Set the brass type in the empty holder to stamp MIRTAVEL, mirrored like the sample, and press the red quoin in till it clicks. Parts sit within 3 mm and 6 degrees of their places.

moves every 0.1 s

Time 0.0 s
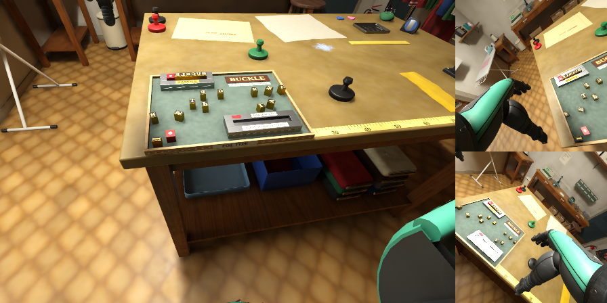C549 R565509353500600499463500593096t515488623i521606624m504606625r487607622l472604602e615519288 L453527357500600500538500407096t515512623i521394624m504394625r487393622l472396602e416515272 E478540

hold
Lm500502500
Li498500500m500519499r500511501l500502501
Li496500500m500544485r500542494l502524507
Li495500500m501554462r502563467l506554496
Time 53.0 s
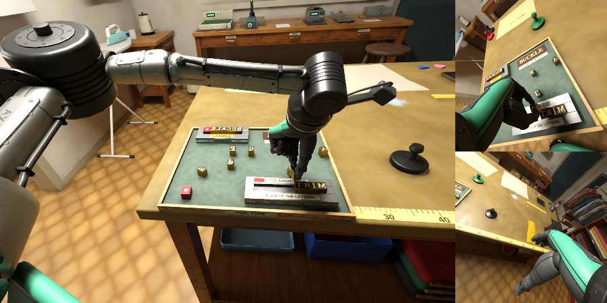C539 R633512264500600500543501590096t515488623i521606624m504606625r487607622l472604602e619522183 L532579338501598480505480402007t515469624i515439625m507455563r490458557l478459551e446517323 E526531

L493501491495517500500
L496500495498509500500
L499500498499503500500
hold
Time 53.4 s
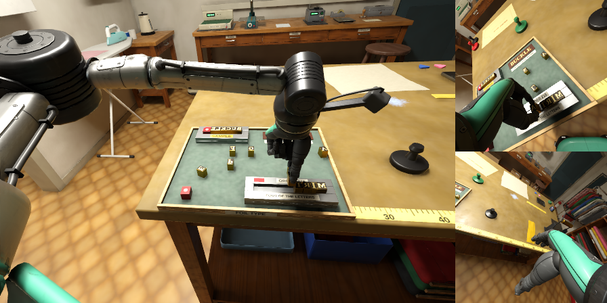C539 R633512264500600500543501590096t515488623i521606624m504606625r487607622l472604602e619522183 L529579335498597476489476404007t515469624i515439625m507455563r490458556l478458551e441518323 E526531

hold
hold
hold
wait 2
L499501500501501500500
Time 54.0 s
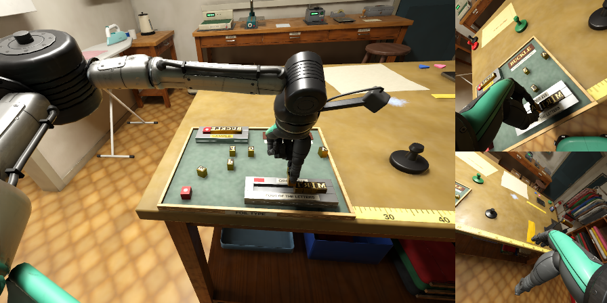C539 R633512264500600500543501590096t515488623i521606624m504606625r487607622l472604602e619522183 L529579335498597476489476404007t515469624i515439625m507455563r490458556l478458551e441518323 E526531

L499503500
L499504500501501500500
L499505500
L499505500
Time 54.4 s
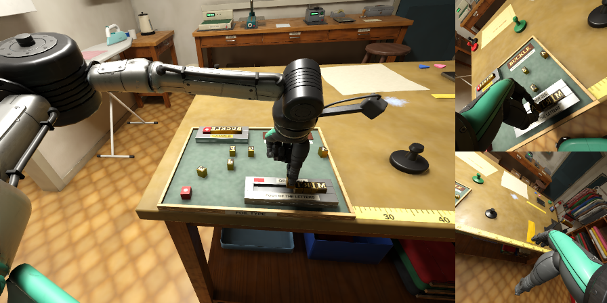C539 R633512264500600500543501590096t515488623i521606624m504606625r487607622l472604602e619522183 L529581335497597477488477403007t515469624i515439625m507455563r490458556l478458551e441519323 E526531

L499505500
L500505500
L500505500
L500503502
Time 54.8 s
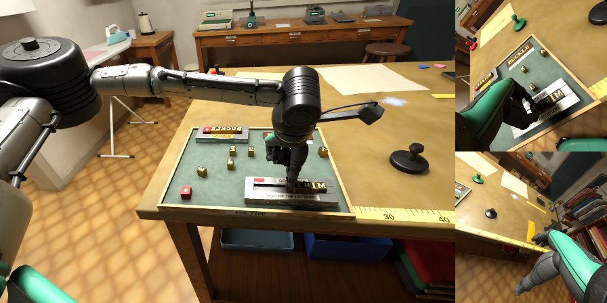C539 R633512264500600500543501590096t515488623i521606624m504606625r487607622l472604602e619522183 L529584335497597477487477403007t515469624i515439625m507455563r490458556l478458551e441520324 E526531

L500501503501500500500
L500500502502500500500
L500500499503500500500
L500501497509500499500
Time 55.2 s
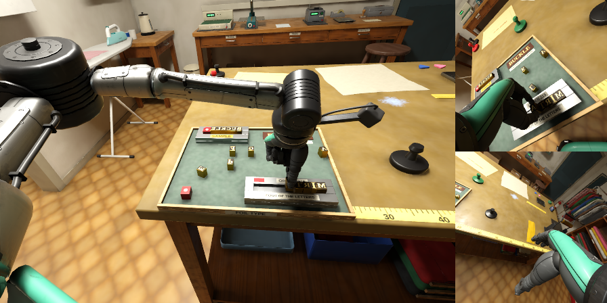C539 R633512264500600500543500590096t515488623i521606624m504606625r487607622l472604602e619522183 L529584336498598481488481403008t515469624i515439625m507455563r490458556l478458551e441520324 E526531

L500502495514500498500
L500502495514500498500t501483495r500499499
L500503495512500499500
L501504496508500499500
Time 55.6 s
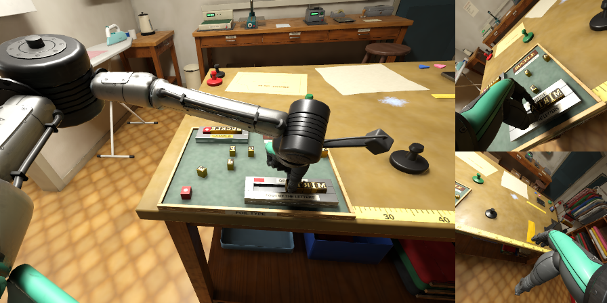C539 R633512264500600500543501590096t515488623i521606624m504606625r487607622l472604602e619522183 L529585334500600500487500401008t515469624i515439625m507455563r490457556l478458551e442520324 E526531

L502503498
L501502499
L501500500
hold
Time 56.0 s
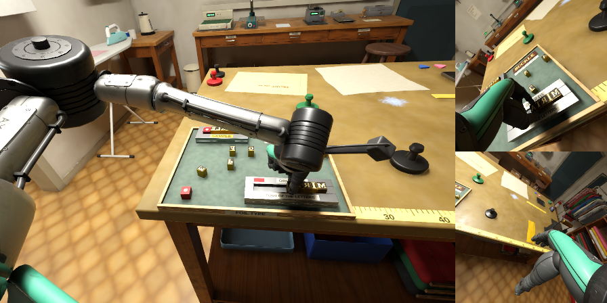C539 R633512264500600500543501590096t515488623i521606624m504606625r487607622l472604602e619522183 L530586334500600502487502401007t515469624i515439625m507455563r490457556l478458551e443520324 E526531

hold
Lt501486496i502514496
Lt500494499i501506499
Lt500501500i500500499
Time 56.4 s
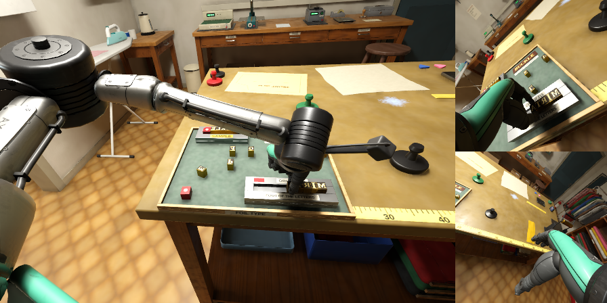C539 R633512264500600500543501590096t515488623i521606624m504606625r487607622l472604602e619522183 L530586334500600502487502401009t514470624i515438626m507455563r490457556l478458551e443520324 E526531

Lt500501500i500499500
Lt501501500i500498500
Lt501502500i500498500
Lt500504500i500497500
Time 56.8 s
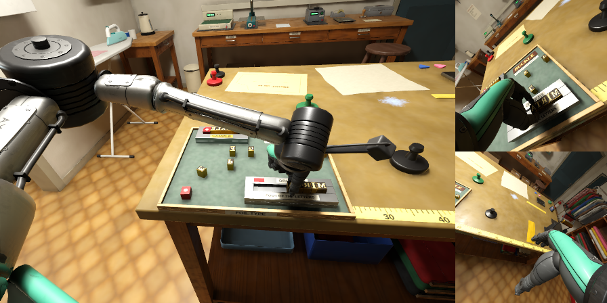C539 R633512264500600500543501590096t515488623i521606624m504606625r487607622l472604602e619522183 L530586334500600502487502401011t515472624i515436626m507455563r490457556l478458551e443520324 E526531

Lt500503500i500497500m500500501r500500501
Li500497500m500501505r500501502l500501501
Lm499501506r500502506l501502505
Lm499500506r500501504l500501504
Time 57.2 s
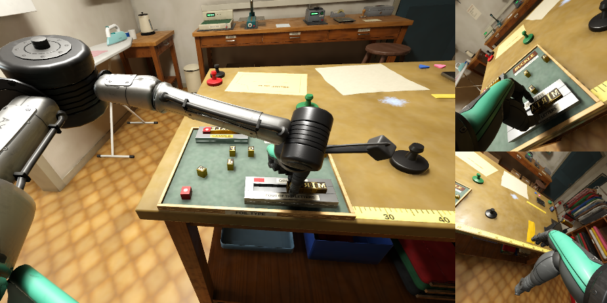C539 R633512264500600500543501590096t515488623i521606624m504606625r487607622l472604602e619522183 L530586334500600502487502401015t515475624i515432625m507456567r490458558l478460553e443520324 E526531

L500497500m500500503r500501506l500501503
L500492500m500500502r500501505l501502503
L502488502m500500502
L505486505500499500500m500500502r500500502l501501502
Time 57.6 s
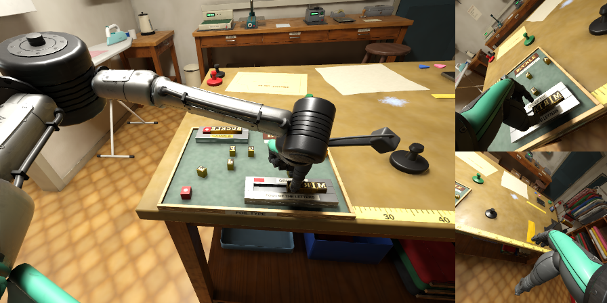C539 R633512264500600500543500590096t515488623i521606624m504606625r487607622l472604602e619522183 L531582335500600502487502401016t515475624i515432625m506456571r490460565l479462557e443519324 E526531

L513489514500497500500m500500502e513495500
L523494524500495500500m500500502l500499501e524496500
L532499534499494501500e534501500
L539498541500492500500m500500502l500499501e542504498
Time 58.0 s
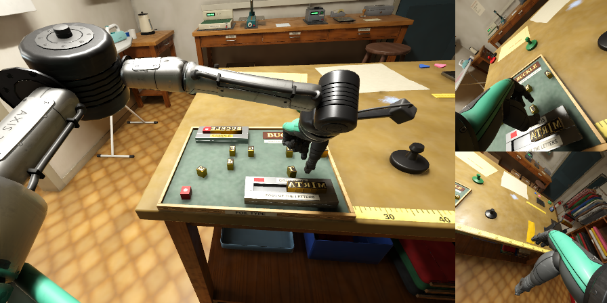C539 R633511264500600500543500590096t515488623i521606624m504606625r487607622l472604602e619522183 L539580344500600501494501400016t515475624i515432625m506456573r490460566l479461558e452517323 E526531

L540502542500491500500e547510496
L539501542500492499500l500500501e548511493
L532504535500493499500e542511491
L524506526501495499500e533510491
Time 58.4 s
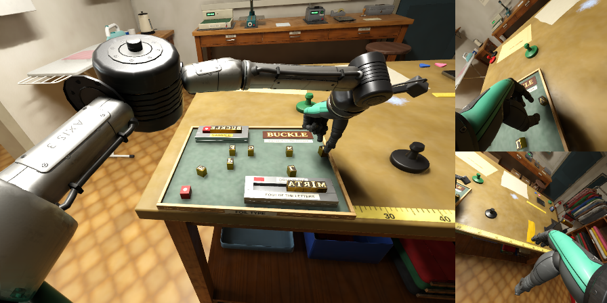C539 R633512264500600500543501590096t515488623i521606624m504606625r487607622l472604602e619522183 L556581362499600499507499400016t515475624i515432625m506456574r490460566l479461560e472521320 E526531

L514507515501497499500
L506506506
L501504502
hold
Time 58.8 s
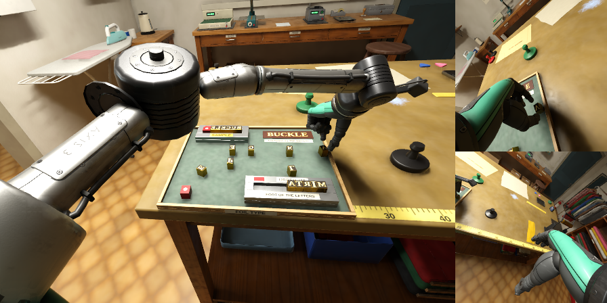C539 R633511264500600500543500590096t515488623i521606624m504606625r487607622l472604602e619522183 L559583365500600500508500400016t515475624i515432625m506456574r490460566l479461560e478524319 E526531

L500500500
hold
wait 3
L499504502
L498509504
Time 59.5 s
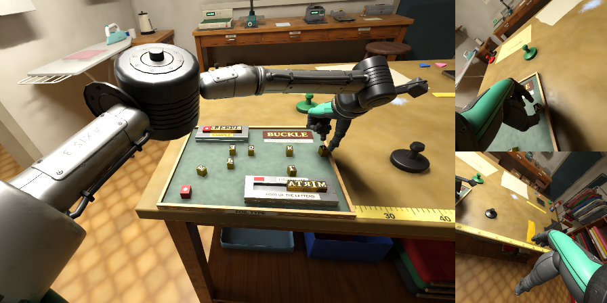C539 R633511264500600500543500590096t515488623i521606624m504606625r487607622l472604602e619522183 L559584366500600500508500400016t515475624i515432625m506456574r490460566l479461560e478524319 E526531

L498511504
L499511502
L500508500
L500505499
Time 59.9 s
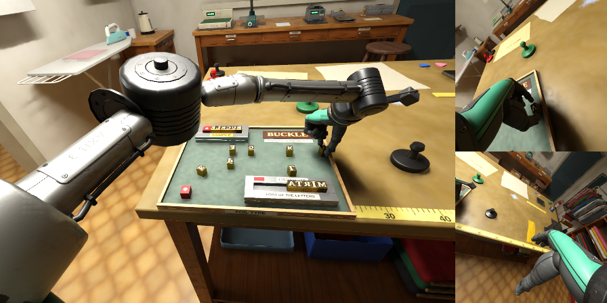C539 R633511264500600500543501590096t515488623i521606624m504606625r487607622l472604602e619522183 L558588366500600500508500400016t515475624i515432625m506456574r490460566l479461560e478527319 E526531

hold
hold
hold
Lt500495500i500505500
hold
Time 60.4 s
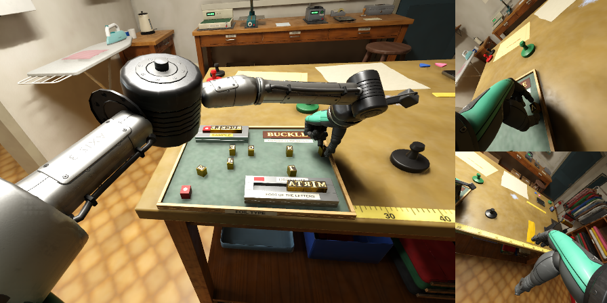C539 R633511264500600500543501590096t515488623i521606624m504606625r487607622l472604602e619522183 L558589366500600500508500400015t515475624i515432625m506456574r490460566l479461560e478527319 E526531

Lt500495500i500505500
Lt500496500i500505500
Lt500499500i500502500
Lt501494498i501508498m500500499r500500499l500500499
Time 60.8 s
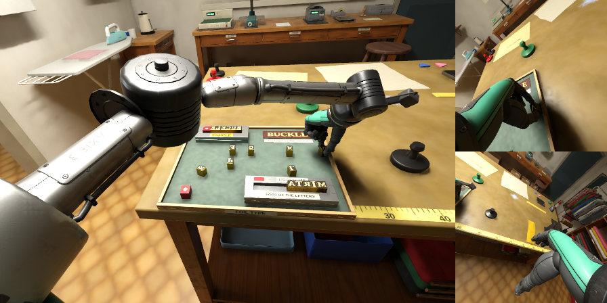C539 R633511264500600500543501590096t515488623i521606624m504606625r487607622l472604602e619522183 L558589366500600500508500400009t515470625i515437626m506456574r490460566l479461560e478527319 E526531

Lt501487496i502513495m500500497r500500497l501500497
Lt502483495i503516494
L500497500m500500497r500500497l501499497
L500491500t502482495i503516495m500500497r500500497l501500497
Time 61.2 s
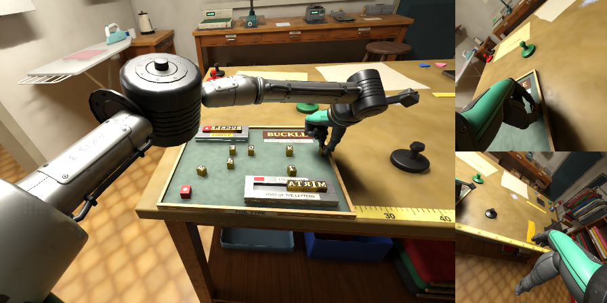C539 R633511264500600500543501590096t515488623i521606624m504606625r487607622l472604602e619522183 L558588366500600500508500400007t515469624i516439625m507456571r490460563l479461556e478527319 E526531

L500484500m500500497l500500498
L499479499500502500500m500500497r500500497l500500498
L497478497499508500500
L494482494499516500500i501517494m500500497r500499497l500499498e478486506
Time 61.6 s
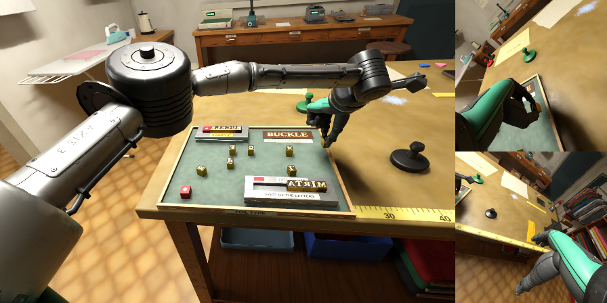C539 R633511264500600500543501590096t515488623i521606624m504606625r487607622l472604602e619522183 L558580366500600499500499400006t515468624i517438626m507456567r491460559l479461553e475523320 E526531

L490488491498526501500
L487495487497536501500m500500497
L485499485496543501500m500500497r499499499l500499499
L484500484496546501500e455505506
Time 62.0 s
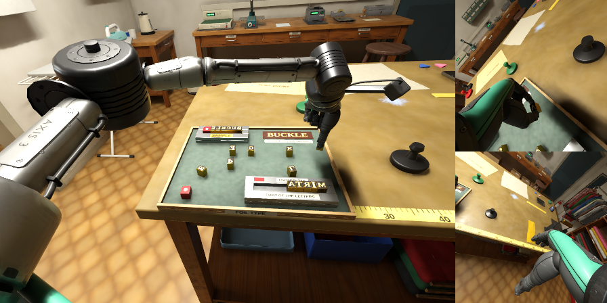C539 R633512264500600500543501590096t515488623i521606624m504606625r487607622l472604602e619522183 L553578361497600497455496411007t515469624i515438626m507456564r490459557l479460552e459522324 E526531

L484499484497547502500
L484499483497547502500m500499500r500499499l500499499
L484500483497547503500
L484500484498547503500
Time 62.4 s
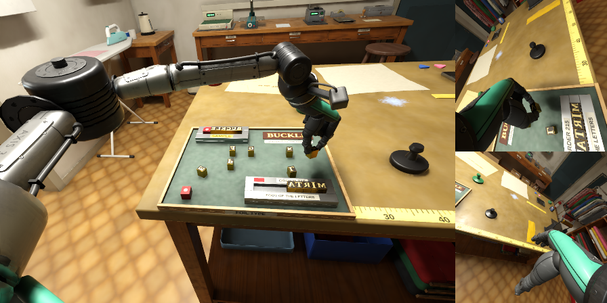C539 R633512264500600500543501590096t515488623i521606624m504606625r487607622l472604602e619522183 L545578353490599498406489468007t515469624i515438626m507455563r490458556l478458551e446526325 E526531

L484500484499548503500e495512501
L484500482499548503500e501509501
L484500482499547504500e507508501
L484500482500547504500e511506501
